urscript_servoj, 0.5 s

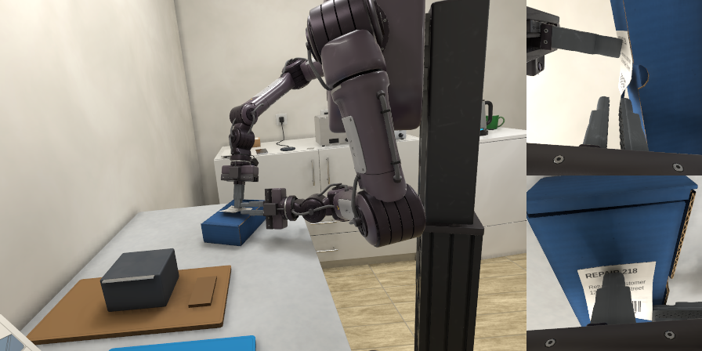R joints 85 35 -112 99 -46 3 62, 450 -50 894, 0 38 -93, -100 0 0, 0. L joints -14 10 -64 93 64 9 81, 398 5 904, 100 -1 -6, -6 29 -96, 10. Torso joints 806. Base. Camera -4 777 1227, 39 -89 -26, -92 -37 -10
servoj([1.4868, 0.6164, -1.9618, 1.7306, -0.8046, 0.0440, 1.0778]) # right
rq_move(255) # right
servoj([-0.2469, 0.1759, -1.1143, 1.6216, 1.1240, 0.1629, 1.4067]) # left
rq_move(232) # left
set_torso([0.806])
set_base([0.000, 0.000, 0.0000])

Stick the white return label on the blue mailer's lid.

servoj([1.4733, 0.5466, -1.9336, 1.7075, -0.8250, 0.0254, 1.1241]) # right
rq_move(254) # right
servoj([-0.3755, 0.2364, -1.2067, 1.7995, 1.2067, 0.2370, 1.2989]) # left
rq_move(185) # left
set_base([0.000, 0.000, -0.0002])
